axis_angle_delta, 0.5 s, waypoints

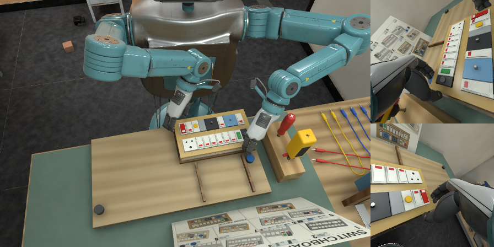R 366 -56 74, 1 0 -100, 70 -71 1, 43, tips 15 19 124, 20 79 125, 5 74 125. L 462 177 73, 0 1 -100, -81 59 0, 46, tips 11 -15 124, 21 -76 126, 4 -76 125. Camera 842 -78 854, -51 5 -86, 9 100 0

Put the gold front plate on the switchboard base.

right position: -0.7 -1.5 0.1; rotation: 0.16 0.12 0.98 1.9; gripper: 4.6; thumb: 0.0 -0.3 0.0; index: 0.1 0.2 0.0; middle: 0.0 0.3 0.0
left position: 0.1 0.9 0.0; rotation: -0.84 0.44 0.32 0.2; gripper: 4.8; thumb: 0.0 0.1 0.0; index: 0.0 -0.2 0.0; middle: 0.0 -0.2 0.0
